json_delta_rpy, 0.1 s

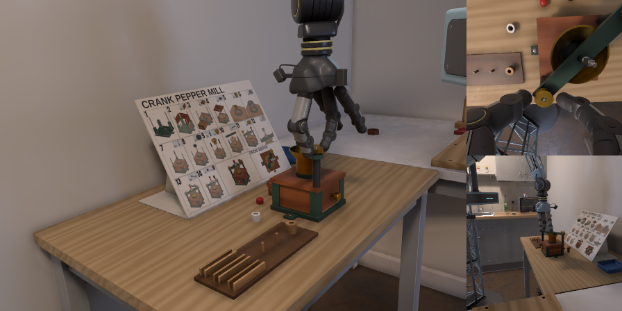R 508 304 993, 0 0 -100, 67 -74 0, 34, tips 0 -30 176, 30 125 157, 0 27 178, -30 125 157. Base. Camera -302 478 1212, 96 0 -28, -2 -100 -6

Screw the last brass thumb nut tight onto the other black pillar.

{"arm": {"position": {"x": 0.0, "y": 0.3, "z": -0.9}, "rotation": {"roll": 0.1, "pitch": -0.2, "yaw": -0.5}, "grip": 0.12, "thumb": {"thumb_x": 0.0, "thumb_y": 2.1, "thumb_z": 0.0}, "middle": {"middle_x": 0.0, "middle_y": -1.8, "middle_z": 0.0}}}
